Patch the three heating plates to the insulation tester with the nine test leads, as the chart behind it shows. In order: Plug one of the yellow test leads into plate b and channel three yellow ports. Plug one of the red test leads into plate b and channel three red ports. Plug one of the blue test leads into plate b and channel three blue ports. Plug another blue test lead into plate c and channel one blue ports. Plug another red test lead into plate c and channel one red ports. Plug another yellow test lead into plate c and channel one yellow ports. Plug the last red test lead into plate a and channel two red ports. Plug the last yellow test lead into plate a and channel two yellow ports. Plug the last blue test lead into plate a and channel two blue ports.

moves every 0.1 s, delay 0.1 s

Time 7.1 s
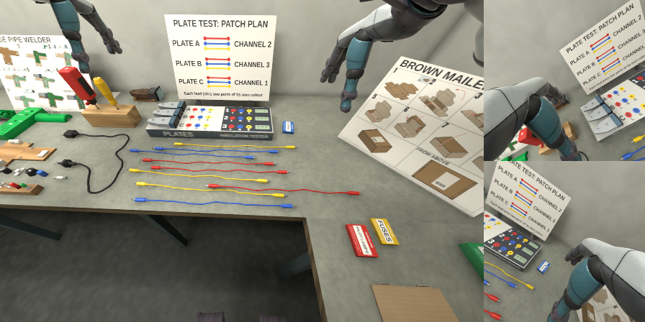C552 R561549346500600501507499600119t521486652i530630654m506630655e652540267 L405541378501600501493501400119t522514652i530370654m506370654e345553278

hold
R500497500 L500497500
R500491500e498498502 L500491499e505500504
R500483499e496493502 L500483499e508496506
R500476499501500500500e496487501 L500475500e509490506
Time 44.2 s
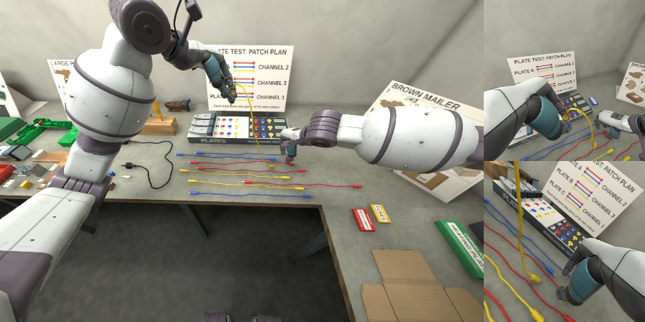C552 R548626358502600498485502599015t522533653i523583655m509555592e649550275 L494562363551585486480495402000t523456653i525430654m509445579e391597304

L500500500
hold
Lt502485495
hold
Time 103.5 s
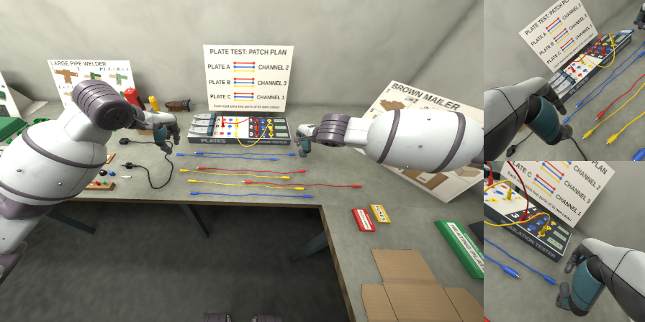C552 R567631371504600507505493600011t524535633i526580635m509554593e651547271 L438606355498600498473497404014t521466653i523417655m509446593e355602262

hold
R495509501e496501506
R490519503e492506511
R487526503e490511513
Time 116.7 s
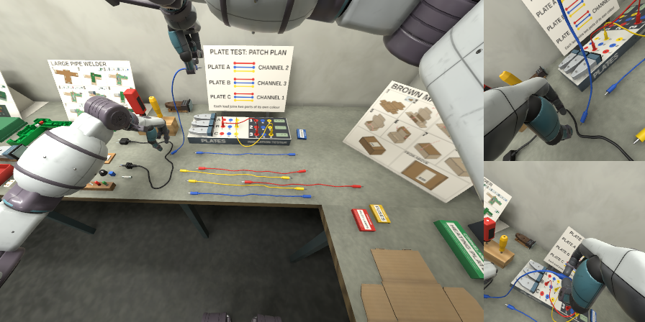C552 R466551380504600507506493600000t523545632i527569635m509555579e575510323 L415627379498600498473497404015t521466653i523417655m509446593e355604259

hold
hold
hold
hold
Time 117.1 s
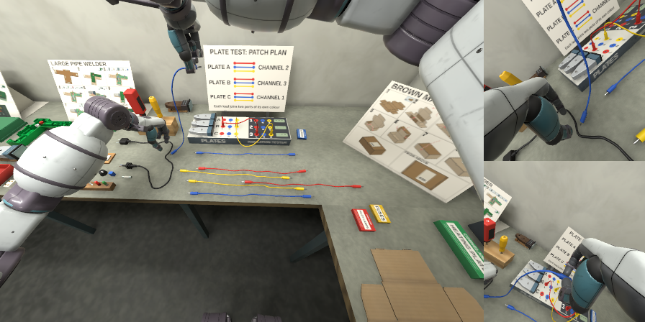C552 R466550380504600507506493600000t523545632i527569635m509555579e575510323 L415627379499600498473497404015t521466653i523417655m509446593e355604259

R500499500 L503502498500496502500
R500498500 L506505497500492503500
R500497500 L510508496500488505500
R500497500 L512509496499486506500
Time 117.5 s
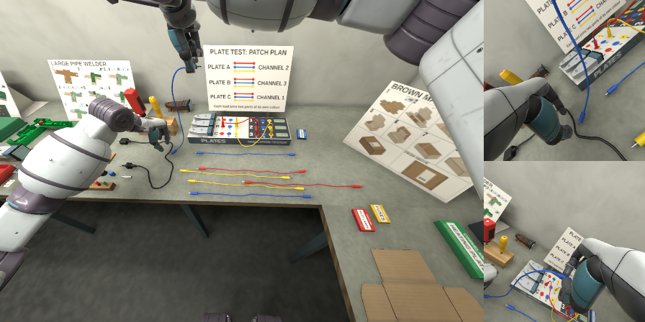C552 R466550380504600507506493600000t523545632i527569635m509555579e575510323 L416629378495600498482497402015t521466653i523417655m509446593e357605260

R500498500 L514509495499487506500
R500498500 L513509496499489505500
R500498500 L514510497500493503500
R500497500 L514510499500496502500
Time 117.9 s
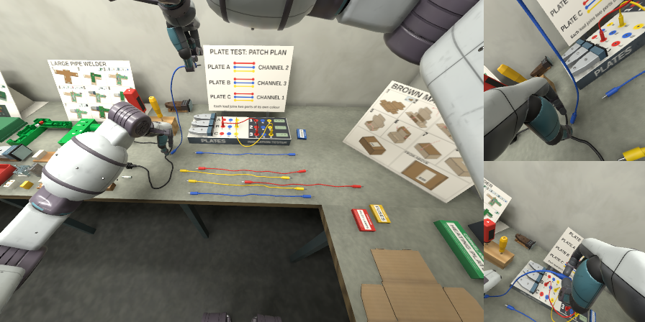C552 R466549380504600507506493600000t523545632i527569635m509555579e575510322 L421632376490599496498495400015t521466653i523417655m509446593e362610262

L510507500
hold
hold
hold
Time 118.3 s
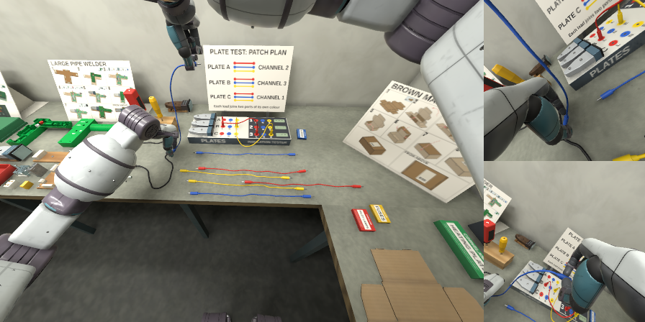C552 R466548380504600507506493600000t523545632i527569635m509555579e575510322 L424634376489599495499495400015t521466653i523417655m509446593e364612263

L500501501t500496500i500504500
L500502502t500494500i501505500
L500502502i501506500
L500501501t500495500i501506500
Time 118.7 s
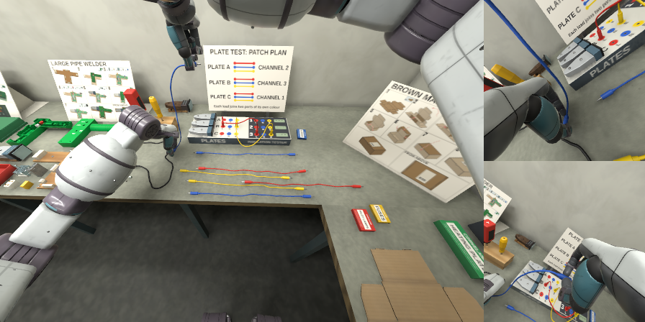C552 R466549380504600507506493600000t523545632i527569635m509555579e575510322 L424635377489599495499495400007t521461653i524422655m509446593e364612264

Lt500496500i500505500
Lt500496500i500505500
Lt500496500i501505500
Lt500496500i501506500
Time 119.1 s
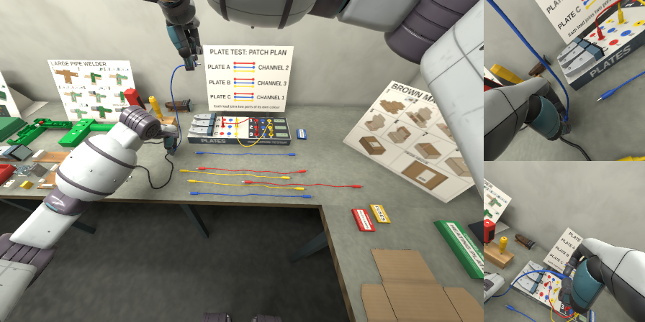C552 R466549380504600507506493600000t523545632i527569635m509555579e575510322 L424635377489599495499495400000t521457654i524428656m509446593e364612264

Lt500495498i501506498m500500499
Lt501489496i502511495m500501496
Lt502483494i503516493
Li502515495m500500496
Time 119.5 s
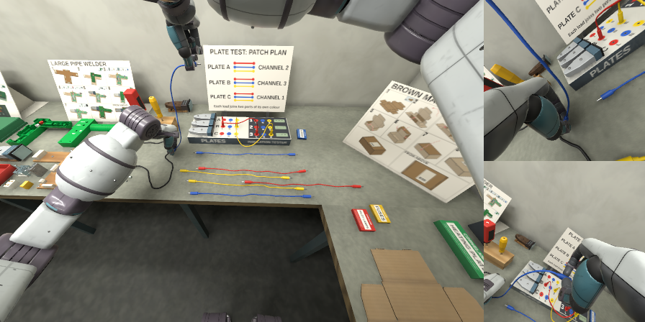C552 R466549380504600507506493600000t523545632i527569635m509555579e575510322 L424635377489599495499495400000t521456653i525430654m509446590e364612264

Li502515495m500500496
Lm500500496
R501501500 L500499500m500500496
R510511497 L500490500
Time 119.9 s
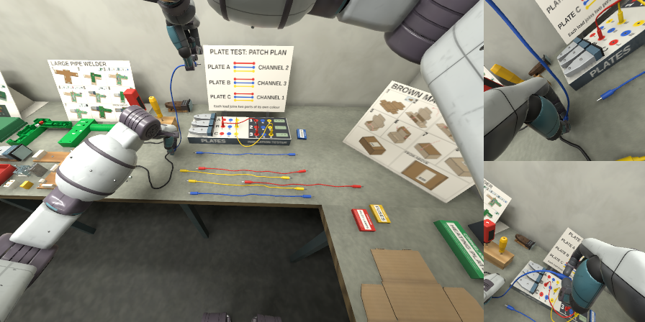C552 R466549380504600507506493600000t523545632i527569635m509555579e575510322 L424634377489599495499495400000t521456653i524430655m509446585e364612264

R522522494e524510497 L500479500m500500496
R534533491e535516495 L502470500
R540537489e540519493 L506467499500501499500t503484495m500500496
R541542488499500500500e543522491 L512468497500501496500
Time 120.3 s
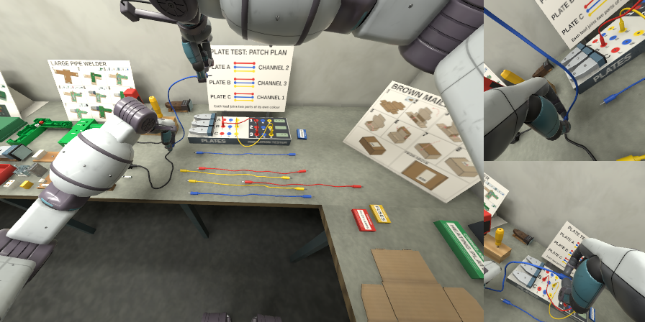C552 R478560377504600507506492600000t523545632i527569635m509555579e587515320 L425624376490599496499496400000t521456653i524430655m509446581e364609267

R540541488 L518473495499501494500m500499498
R540542488 L524480493499502492500
R540540488 L528483493499503490500
R541541488e538522484 L530486492499503490500
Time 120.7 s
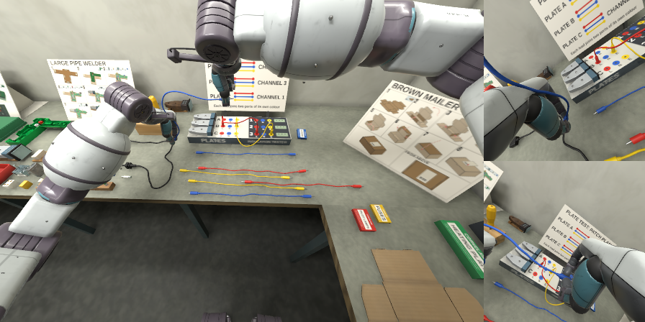C552 R494576372504600507506493600000t523545632i527569635m509555579e603525315 L434615374500600495495495400000t521456653i524430655m509445579e367610270

R541541488e540519481 L530487492499502490500
R541540488e537521480 L530487492500502490500
R541542488e537522478 L529487492500502490500
R540542488499500500500e535522477 L530487492500503490500
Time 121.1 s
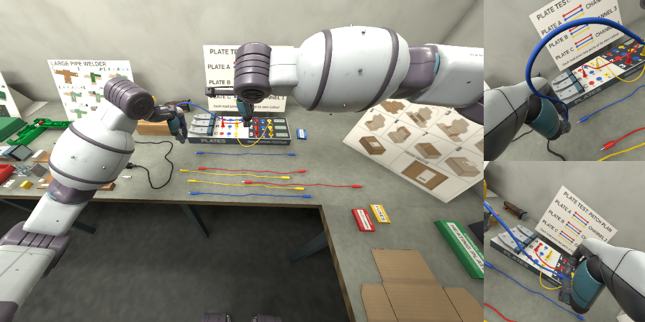C552 R512595366505600507506493600000t523545632i527569635m509555579e619534307 L448609370515599494491496400000t521456653i524430655m509445579e372614272

R540540488e534520475 L530486492499503490500
R540541487e535521473 L530489492499502490500
R541540488e533520471 L530487493500502489500
R541541488e533520469 L530487492500503489500
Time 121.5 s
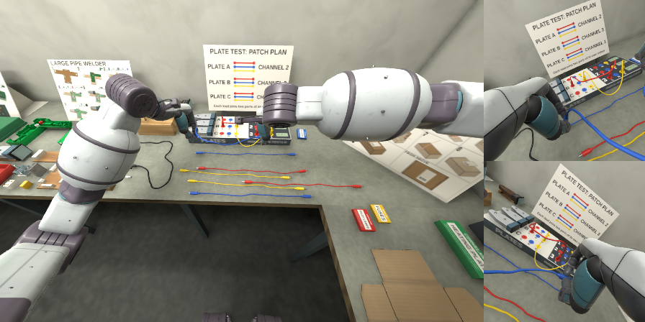C552 R528611361505600507506493600000t523545632i527569635m509555579e632542295 L461603366529595493487497401000t521456653i524430655m509445579e378617274

R540541488e532517468 L529487492499503490500
R540541488e529516468 L529488492499503490500
R540541489e527514468 L530487493500502490500
R536540490e522515471 L530487492500502490500
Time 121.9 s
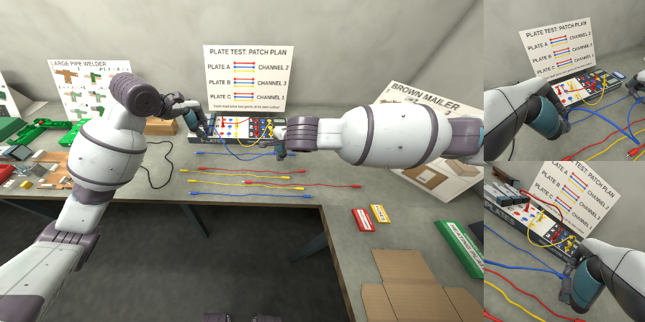C552 R544628356505600506506493600000t523545632i527569635m509555579e643548282 L473598362541591491483498401000t521456653i524430655m509445579e384621276

R530538491500500501500e517514475 L528487492500502490500
R518535494e509514485 L524490494499502491500
R508529498e502513494 L519493495499502493500
R501518500e498509500 L512496497
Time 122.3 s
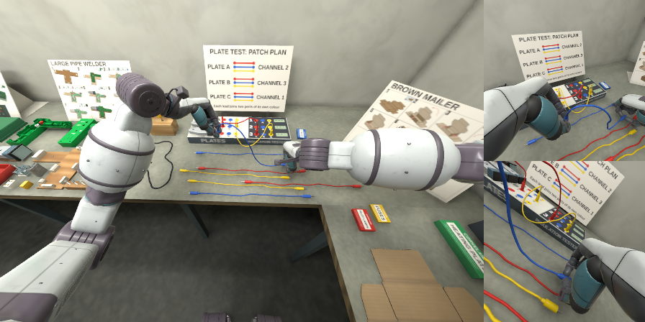C552 R551640354504600506506493600000t523545632i527569635m509555579e647554276 L482594360550586489480499402000t521456653i524430655m509445579e391625277

hold
hold
hold
hold
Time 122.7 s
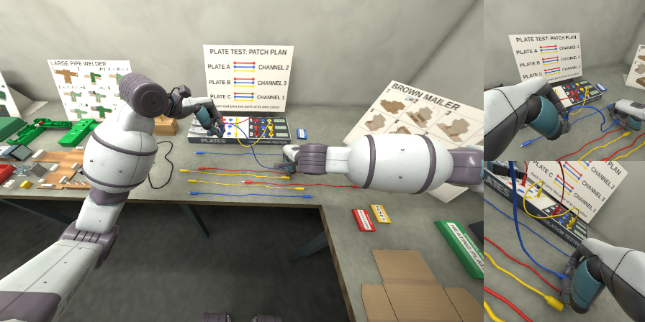C552 R551642354504600506506493600000t523545632i527569635m509555579e647555276 L483594359551585489480499402000t521456653i524430655m509445579e392625277

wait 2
R500500500t502507497i502492496
Rt500501500i500499500
Rt500499500i500501500
hold
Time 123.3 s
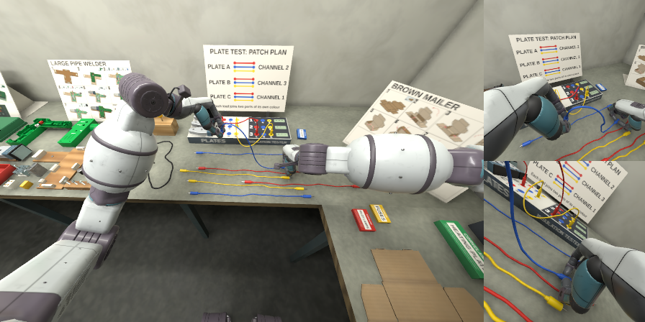C552 R551642354504600506506493600000t523544632i527570636m509555579e647555276 L483594359551585489480499402000t521456653i524430655m509445579e392625277

Rt500499499i500501499
hold
Rt500496500i499504500
Rt501493501i499508500m500499506
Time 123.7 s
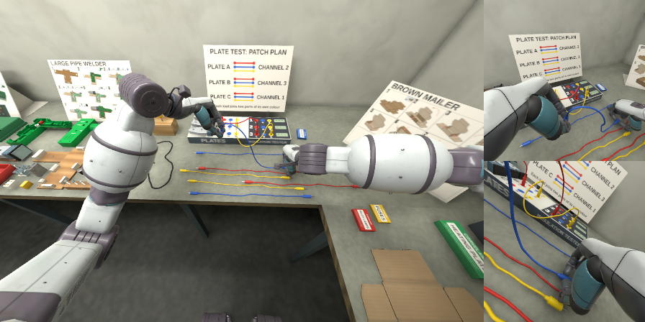C552 R551642354504600506506493600000t523543632i527572635m509555579e647555276 L483594359551585489480499402000t521456653i524430655m509445579e392625277

Rt501495501m500500507
Rt501497501m500501509
Rt501498501m500500507
Rm500499506
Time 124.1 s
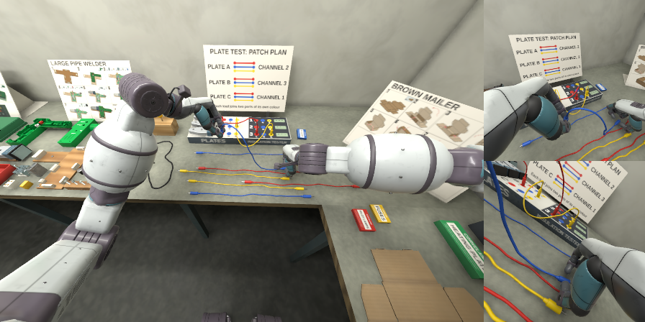C552 R551642354504600506506493600010t524537633i526579635m509555587e647555276 L483594359551585489480499402000t521456653i524430655m509445579e392625277

R504495500m500499504
R512483499
R520472499t500501500
R521469499e515481481
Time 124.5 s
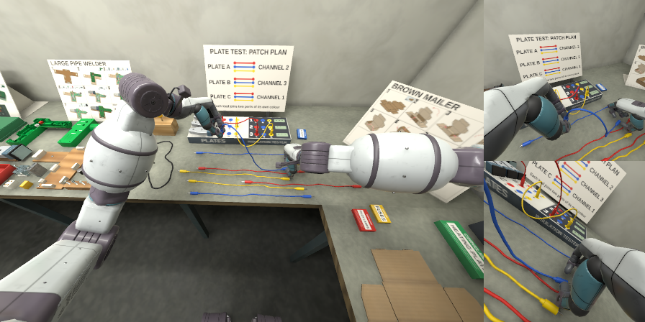C552 R555636353504600507506493600010t525536633i526580635m509554592e651552271 L483594359551585489480499402000t521456653i524430655m509445579e392625277

R518475499e512484484
R509486500e506491492
hold
L500500501
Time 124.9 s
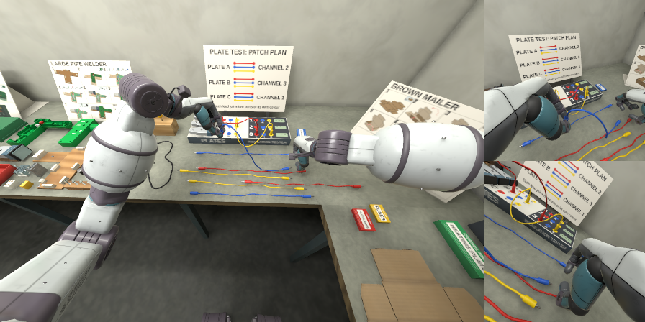C552 R559629353504600507506493600009t525537633i526580635m509554592e654547267 L483594359551585489480499402000t521456653i524430655m509445579e392625277

hold
hold
Rt500498503i499503505
Rt500487514i497516516
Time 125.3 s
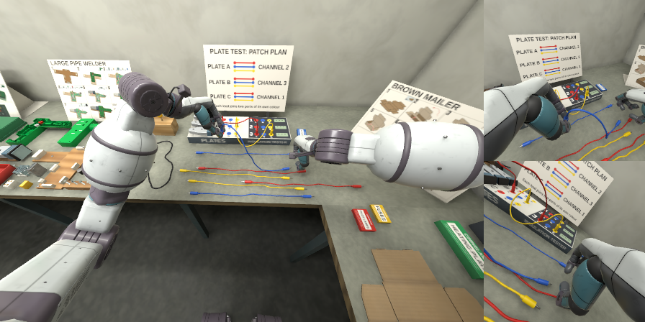C552 R559629353504600506506493600010t525537633i526580635m509554592e654547267 L483593359551585489480499402000t521456653i524430655m509445579e392625277

Rt500473520i496535519
Rt498461515i497540511
Rt498466505i499530500
Rt498479498
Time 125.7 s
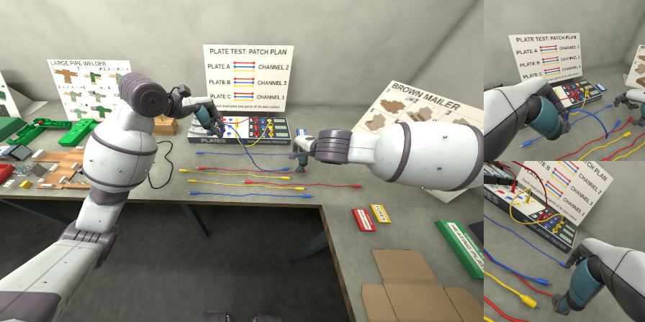C552 R559629353504600506506493600066t523502655i521621655m509554592e654547267 L483593359551585489480499402000t521456653i524430655m509445579e392625277

Rt498490498
hold
hold
hold
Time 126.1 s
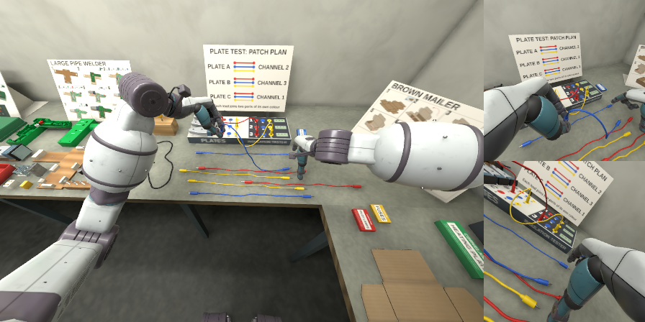C552 R559629353504600506506493600085t521486652i521629653m509554592e654547267 L483593359551585489480499402000t521456653i524430655m509445579e392625277

hold
hold
R501500501t500506502i500490502 L503496500
R502499501500499500500t500510502i500487502 L507493501
R503499501499498500500t501512501i500486501 L510489501
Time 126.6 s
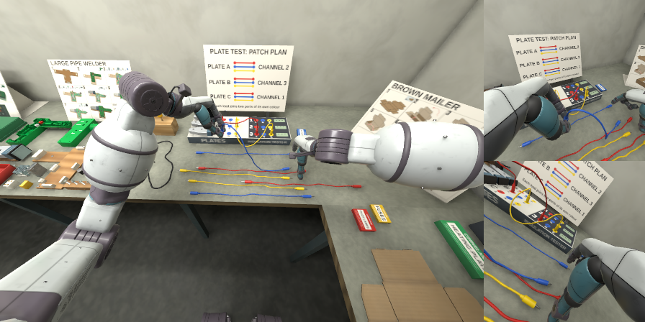C552 R560629353504600506505493600074t521492654i522620654m509554592e654547267 L484592359551585489480499402000t521456653i524430655m509445579e393624279

R503499501499497500500t501510499i500489500 L512488501
R503498502499497500500t500508499i500490500 L513486501
R502498502499497501500t500509500i500490500 L514486501
R502498502499497501500t500510500i500489500 L514485501
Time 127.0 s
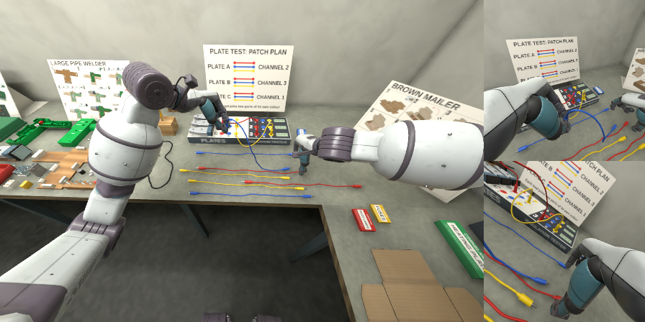C552 R561628354504600505501495600055t522505653i522606655m509554592e655546266 L489587360551585489480499402000t521456653i524430655m509445579e396622284

R503498502498497501500t500511500i500489500 L515484501
R504498502498497500500t500511500i500489500 L515483502
R504498503498497500500t500511500i501490500 L515484502
R504498502499497500500t500510500i501490500 L515484502
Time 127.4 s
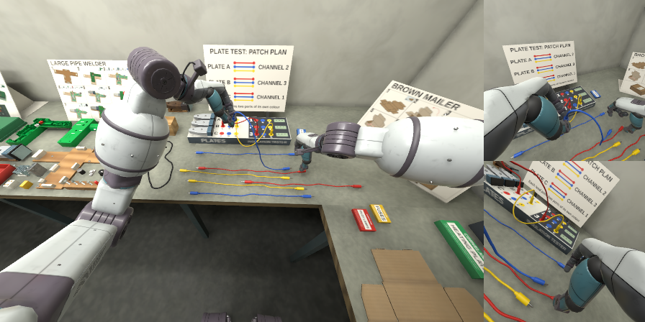C552 R562628355503600503497497600034t522519653i522592655m509554592e655545264 L495581360551585488480499402000t521456653i524430655m509445579e401619291

R504497503499497501500t500510500i501494500 L515484501
R504498502499497501500t500509500i500496500 L515484501
R504498502498497501500t500501500i499500500 L515484501
R503498502498497500500t500503499i500493499m500500499 L515484502
